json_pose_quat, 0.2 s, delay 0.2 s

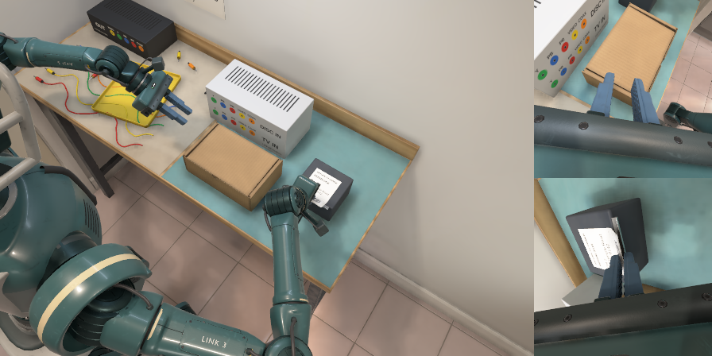R 541 -278 96, 60 7 -79, -79 -10 -61, 5. L 472 91 176, 34 -67 -66, -90 -43 -3, 24. Base. Camera 95 -535 1002, 39 35 -85, 68 -74 1
{"right": {"position": [0.541, -0.278, 0.096], "rotation": [0.241, -0.709, 0.627, -0.213], "gripper": 0.005}, "left": {"position": [0.472, 0.091, 0.176], "rotation": [0.209, 0.769, -0.491, 0.353], "gripper": 0.024}, "base": [0.000, 0.000, 0.000]}

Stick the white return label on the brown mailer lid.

{"right": {"position": [0.544, -0.278, 0.104], "rotation": [0.239, -0.710, 0.628, -0.212], "gripper": 0.000}, "left": {"rotation": [0.209, 0.769, -0.490, 0.353]}}
